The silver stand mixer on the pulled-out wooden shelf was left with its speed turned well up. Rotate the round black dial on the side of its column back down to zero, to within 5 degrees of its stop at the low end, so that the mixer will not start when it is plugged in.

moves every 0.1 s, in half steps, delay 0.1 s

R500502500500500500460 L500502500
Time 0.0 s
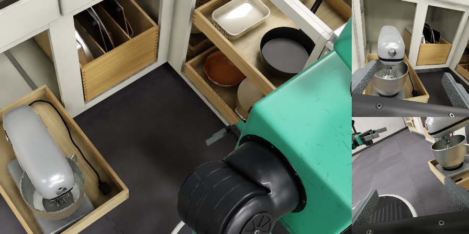C560 R559858420416518448453524585110e628773400 L475838344468513594595503532110e556764279

R485496495504500502460
R463488490506500506462 L502502499
R435476484510502508500
R411466483514504510500
R398458484516504511500
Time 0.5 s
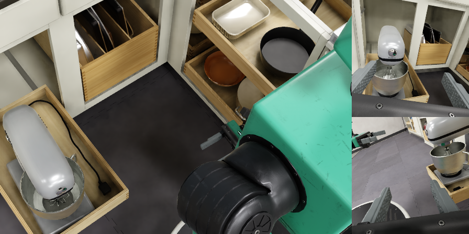C560 R546853418415517451453515587065e624774394 L475838344468513594595503532110e556764279

R395454491517502513500
R398450496517502513500
R398448503517504513500
R399446509517504513500
R401442515517502513500
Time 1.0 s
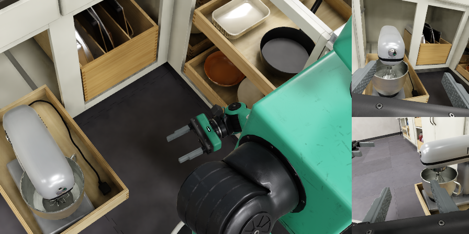C560 R521841417412516455454498589065e615773388 L475838344468513594595503531110e556764279

R405440522517502513500
R408438527517504513500e464494518
R422446526514504510500e476496525
R441456526511502510500e481496526
R464472518e490498518
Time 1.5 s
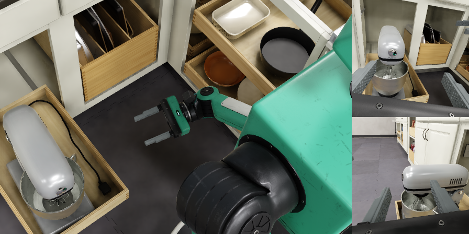C560 R497825424410513459457480588065e605771391 L475838344468513594595503532110e556764279

R485488507504500502500e498500508
hold
hold
R503502501
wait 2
R503502501
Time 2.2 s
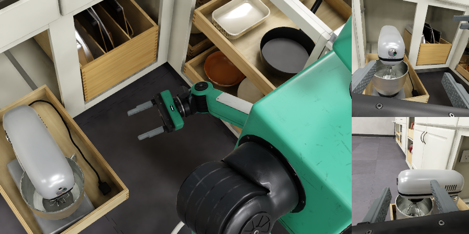C560 R494823426410512459457477587065e603771394 L475838344468513594595503532110e556764279

hold
hold
R502502499
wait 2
L502500499
R502500499e507512493 Le507506493
Re508518490
Re510520489 L500500500e512510490
Re508518490 Le511510491
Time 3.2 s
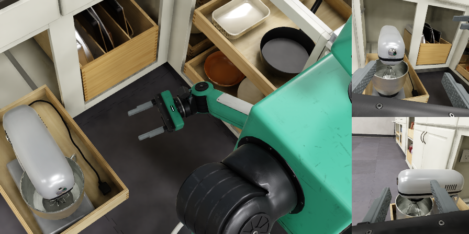C560 R494823425410513459457477587065e604773393 L475838344468513594595503531110e557765278

Re509522492 Le512512490
Re511524491 Le514514489
Re510528489 L502500499e516514488
Re510530489 Le516516488
Re510532489 Le516518485
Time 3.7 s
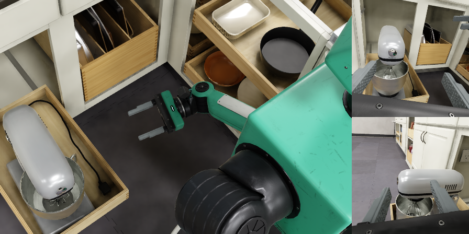C560 R494823425410513459457477587065e607781390 L475838344468513594595503531110e561769275

R503500501e511534488 Le516520485
Re510536489 Le515522483
Re511538491 Le515522483
Re511540491 L499500498e515524483
Re511542491 Le517524482
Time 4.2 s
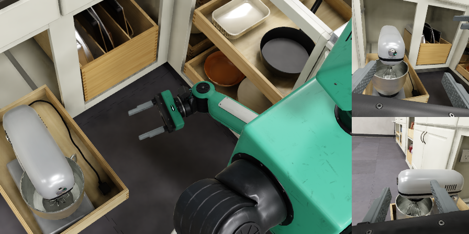C560 R494823426410513459457477587065e609791388 L475838344468513594595503532110e564775271

Re509544492 Le516524480
Re507544493 Le516526480
Re507544493 Le513526480
Re507542493 Le512524481
Re506542494 Le512524481
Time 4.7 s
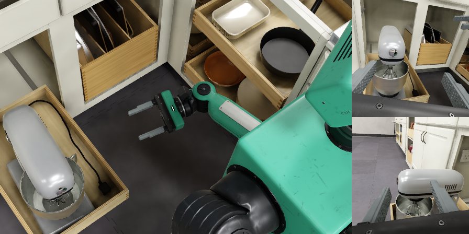C560 R494823426410512459457477588065e611802386 L475838344468513594595503532110e568782266

Re505542497 Le513524483
Re505542497 Le510524482
Re503542498 Le510526482
Re502542496 Le509526480
Re502544499 L499500498e507526481
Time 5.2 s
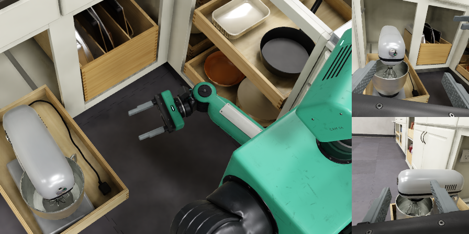C560 R494823425410512459457477588065e612811386 L475838344468513594595503532110e570788262

R502500499e502544499 Le507526481
Re500544500 Le506526480
Re498544501 Le504526481
Re497544502 Le504526481
Re497542502 Le504526481
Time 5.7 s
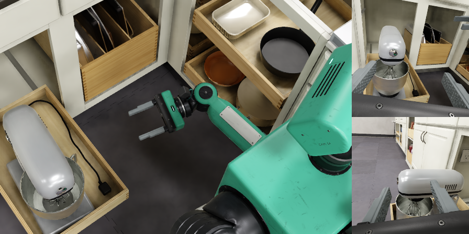C560 R494823425410512459457477587065e612825386 L475838344468513594595503532110e571796256

Re497542502 Le503524482
Re495542503 Le502524480
Re495542503 L500502500e500524481
Re493542504 Le500524481
Re493542504 Le500524481
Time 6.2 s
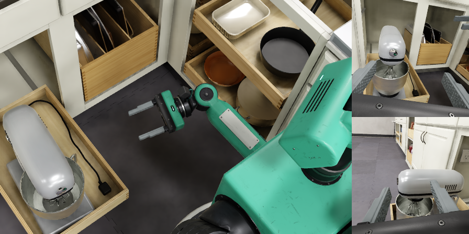C560 R494823425409512459457477588065e611834386 L475838344468513594595503532110e572802252

R503502501e492540505 Le500524481
Re492540505 Le498524482
Re490538506 Le497522481
Re490532506 L502502499498500501500e497518483
Re492528505 Le497516488
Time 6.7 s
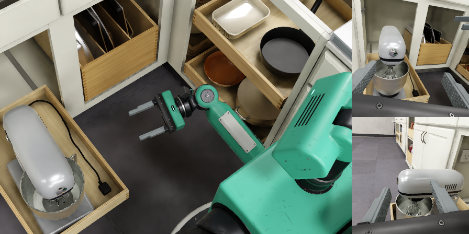C560 R494823426410512459457477588065e608845388 L475838344468513594595503532110e571808247

Re493524504 Le498514489
Re493522504 Le496514490
Re493518504 L501502502e496512490
Re495516503 Le496510490
hold
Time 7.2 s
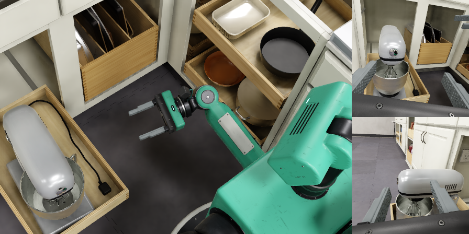C560 R494823426409512459458477588065e606851389 L475838344468513594595503532110e570812244

R502504499e497512502 L502502499e498506494
Re497512502 Le498506494
hold
hold
hold
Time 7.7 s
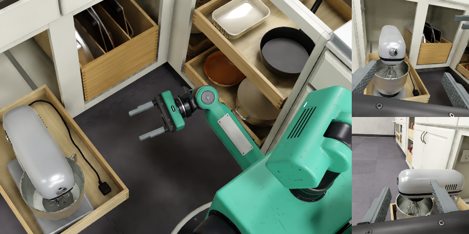C560 R494823425410512459457477587065e606854390 L475838344468513594595503532110e570814243

hold
R484502520
R465502539501502502500
R445502559504502502500
R434504568504500502500e454482581
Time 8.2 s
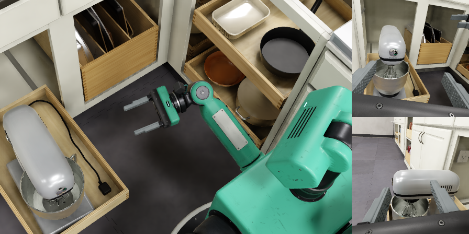C560 R487823433409512460458476588065e600852397 L475838344468513594595503532110e570814243

R427504575504500502500e458476598
R422506575505502504500e450470586
R419506570505502504500e437462566
R415506563504502502500
R410508557504500502500
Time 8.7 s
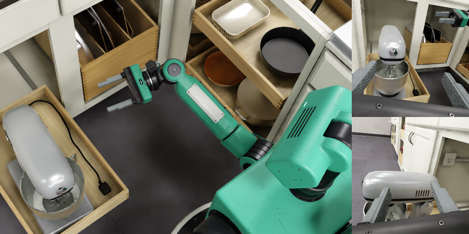C560 R466824452409511460459471587065e585844417 L475838344468513594595503532110e570813243

R406510550505502504500
R403512533505502504500
R400514518506502501500
R416514501e445446530
R440512491503502501500e466462524
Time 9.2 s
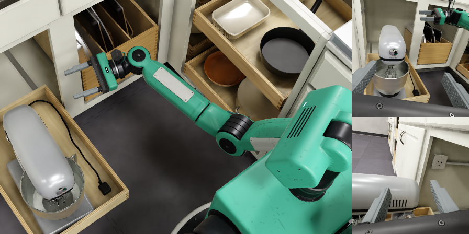C560 R441827459409510460459467585065e566828427 L475838344468513594595503532110e570814243

R470510493
hold
hold
hold
R502504499 L500504500
R502510499e498506501 L500510500e497508499
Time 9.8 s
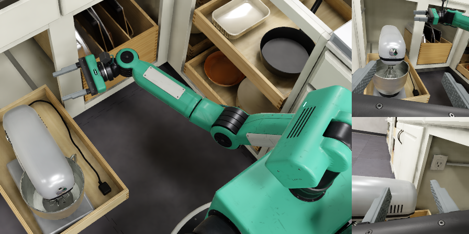C560 R437828458408510461460467585065e564825429 L475838344468513594595503532110e570814243

R502518499e498516501 L502518499e498518497
R501526502e498526501 L503528501e498526497
R501534502e498534501 L503536501e498534497
R502542499e498540501 L502542499e499540498
R502550499e500544500 L502550499e499546503
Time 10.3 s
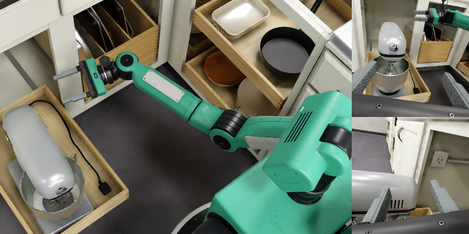C560 R436835459408510461460467585065e564833429 L475845344468513594595503532110e570821243

R502554499e500542500 L502554499e499548503
R502548499e498542501 L502548499e498544501
R502546499e498542501 L500546500e497544499
R503542501e498540501 L501544502e497542499
R501540502e498540501 L503542501e496540498
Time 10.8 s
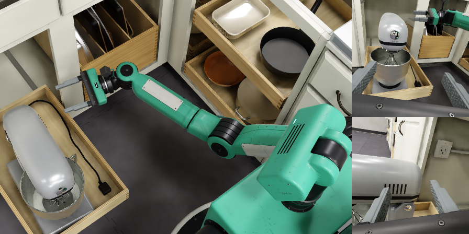C560 R437848458408510461460467585065e564845429 L475858344468513594595503532110e570834244

R500540500501500502500e498540501 L502542499e498540497
R502542499e499542503 L502542499e498542497
R502542499e501542502 L500542500e499542498
R503542501e500542500 L502542499e498540497
R501544502e498540501 L502544499e499542498
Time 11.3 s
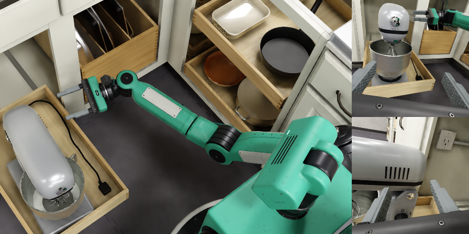C560 R437858458408510461460466585065e564854429 L475868344468513594595503532110e570843244

R500542500e498540501 L503542501e498542497
R502542499e498542501 L500544500e496542498
R502540499e500542500 L500542500e496540498
R502542499e500540500 L502542499e499542498
R500542500e498540501 L503542501e499542498
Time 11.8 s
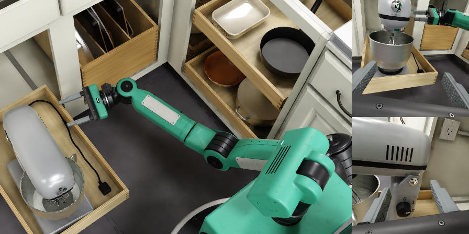C560 R437870458408510461460466585065e564865429 L475879344468513594595503532110e570854244

R502544499e498542501 L502544499e499542498
R503542501e500542500 L500544500e496542498
R503540501e501540502 L500540500e496540498
R500542500e499540503 L500542500e499540498
R500542500e498540501 L502542499e499540498
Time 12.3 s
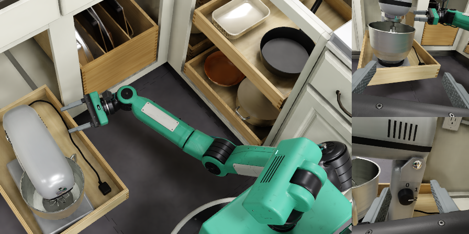C560 R437881458408510461460466585065e564876429 L475890344468513594595503532110e570865244

R500542500e498540501 L502542499e499540498
R502540499e500540500 L503542501e498540497
R502540499e500540500 L501542502e498540497
R501536502e500540500 L500536500e497538495
R501528502e499540503 L500528500e497534492
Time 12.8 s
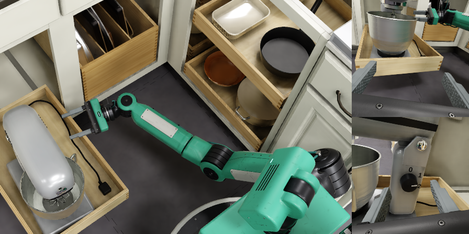C560 R437893458408510461460466585065e564889429 L475902344468513594595503532110e570878243

R500518500e499526503 L502518499e497522492
L502508499e498508497
hold
hold
R478508488
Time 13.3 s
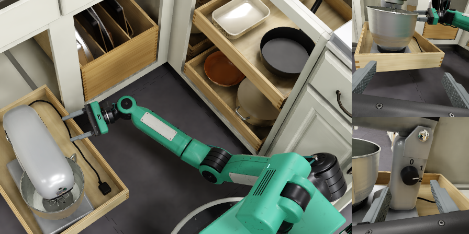C560 R436896458408510461460466585065e564893429 L475905344468513594595503532110e570881243

R451514474e467466500
R438512469500502500500e458454505
R442510475e460450508
R455506481e465454508
R471506488e475466506
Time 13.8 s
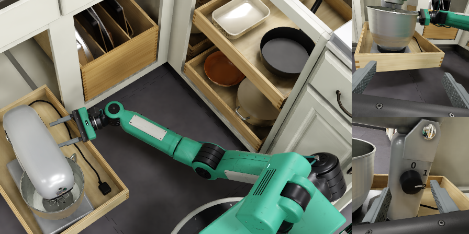C560 R425898453408510462461466586065e556884430 L475905344468513594595503532110e570881243

R485504495
hold
R500500500
hold
hold
hold
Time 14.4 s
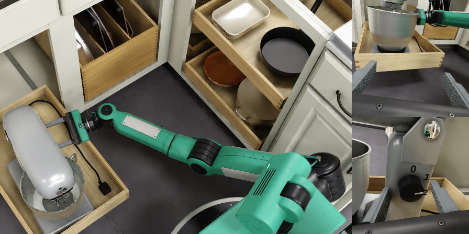C560 R421899452408510462461466586065e553879430 L475905344468513594595503532110e570881243

hold
R499498498
hold
hold
R499498498498500501470
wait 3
R502502499513500506500
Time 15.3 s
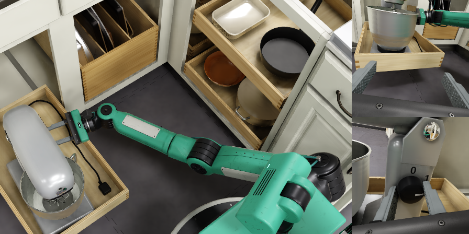C560 R420898451408510462461467586042e552879430 L475905344468513594595503532110e570881243

R502502499536498515493
R502502499557494523500
R502502499571492531500
R502502499580490532500
R501502497582490533500
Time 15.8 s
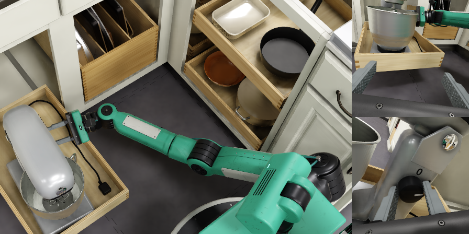C560 R421898452408510463467432565041e553880430 L475905344468513594595503532110e570881243

R499502498582492533500
R498502497584492535500
R498502497579490531500
R498502497570492524500
R498502497555494520500
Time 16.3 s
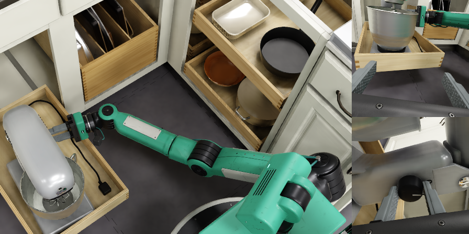C560 R421898452408508463492400498041e553880430 L475905344468513594595503532110e570881243

R498502497536496513500
R496502498522498505500
R496502498514500503500
R496502498507500500500
hold
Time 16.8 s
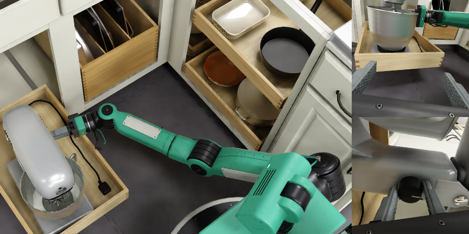C560 R421898452408509462503405470041e553880430 L475905344468513594595503532110e570881243

hold
R496502498503500501524
hold
R499500498502500499500
R499496498
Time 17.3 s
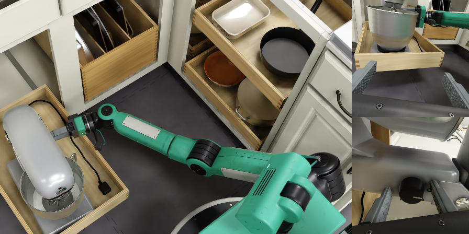C560 R421899452408509462503405469065e552879430 L475905344468513594595503532110e570881243

R509496504
R530494514e532534510
R555494524e557556516
R575488528
R580482525
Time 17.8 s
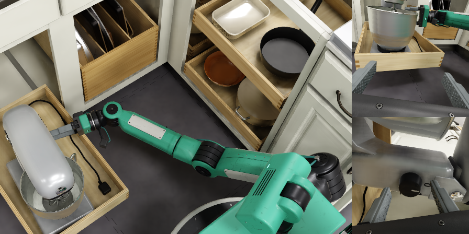C560 R429897455408510463502405468065e563890432 L475905344468513594595503532110e570881243

R572480521
R552484512
R525492506
hold
hold
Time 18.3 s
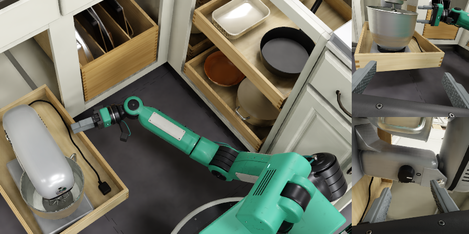C560 R442894458408510462503405469065e573897433 L475905344468513594595503532110e570881243

hold
hold
hold
hold
hold
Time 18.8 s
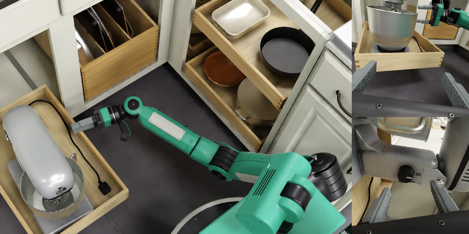C560 R442894458408510462503405469065e573897433 L475905344468513594595503532110e570881243

hold
hold
hold
hold
hold
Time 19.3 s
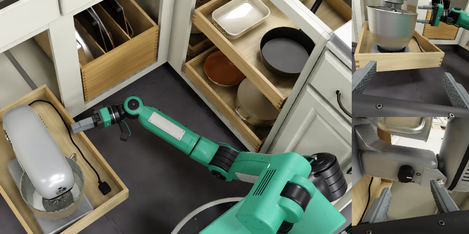C560 R442894458408510462503405469065e573897433 L475905344468513594595503532110e570881243

done
